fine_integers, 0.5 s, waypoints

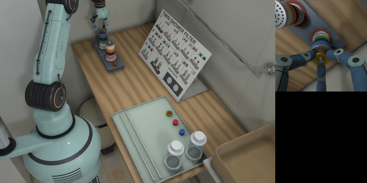R 488 -338 1007, 0 0 -100, 94 35 0, 23, tips 0 -20 146, 17 10 147, -17 10 146. Base. Camera -811 -107 1950, 63 -22 -75, -32 -95 1
48815,-33833,100653,17850,25849,-9,2318,0,-1951,14607,1705,958,14652,-1678,1031,14619,0,0,0

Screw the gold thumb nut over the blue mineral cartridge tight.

48813,-33849,100747,28712,12766,-17,853,0,-393,13811,-298,-159,13453,286,-127,13429,-44,-5,0
